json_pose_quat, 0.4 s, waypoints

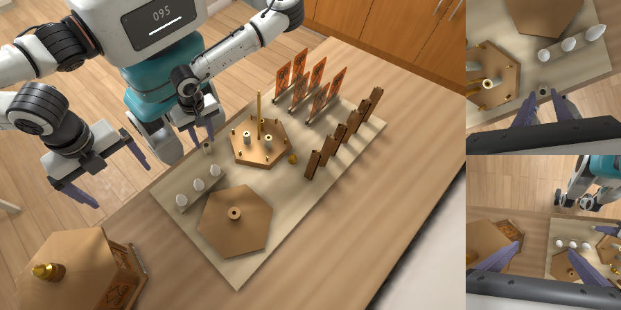R 370 -328 258, 0 0 -100, 0 100 0, 128. L 303 -63 88, 0 0 -100, -21 -98 0, 40. Base. Camera 763 -265 781, -43 29 -85, 66 75 -8
{"right": {"position": [0.370, -0.328, 0.258], "rotation": [0.000, 0.000, -1.000, 0.000], "gripper": 0.128}, "left": {"position": [0.303, -0.063, 0.088], "rotation": [0.001, -0.995, 0.104, -0.002], "gripper": 0.040}, "base": [0.000, 0.000, 0.000]}

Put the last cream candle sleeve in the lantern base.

{"left": {"position": [0.302, -0.060, 0.057], "rotation": [-0.001, -0.994, 0.107, 0.002]}}
